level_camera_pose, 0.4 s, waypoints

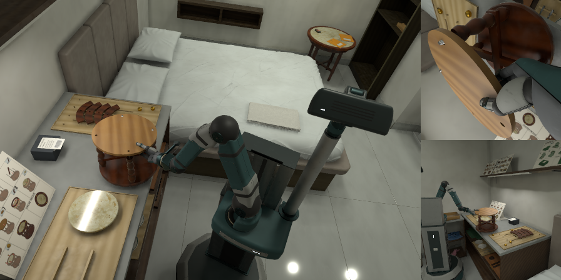R -223 1015 939, -86 -32 40, -21 93 30, 9, tips 17 42 124, 24 67 125, 6 64 125. Base. Camera 2048, 8 71 70, 99 -11 0
R444754485414468540479593530009t500500500i500500500m500500500 B500500500

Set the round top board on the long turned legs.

R444755485414467538479592533000t498525488i499488497m500487495
